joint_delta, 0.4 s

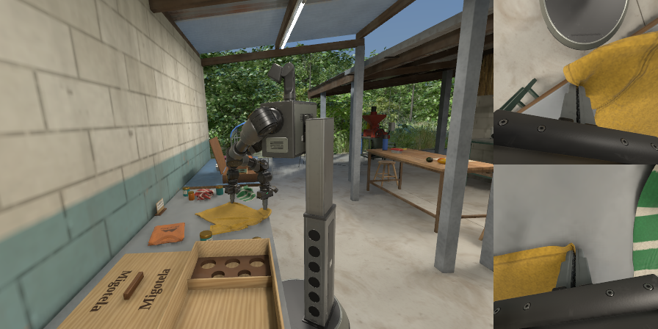R joints 65 3 -110 56 -55 -14 -21, 548 -80 15, 11 0 -99, -26 -97 -3, 3. L joints 58 -19 -120 79 -68 -27 -4, 273 -81 14, 1 3 -100, 26 97 3, 2. Torso joints 904. Base. Camera -466 1198 602, 55 -81 -19, -83 -55 -5

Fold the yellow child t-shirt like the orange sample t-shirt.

R498489498481497508496499 L501507499504503499497499 B500500500
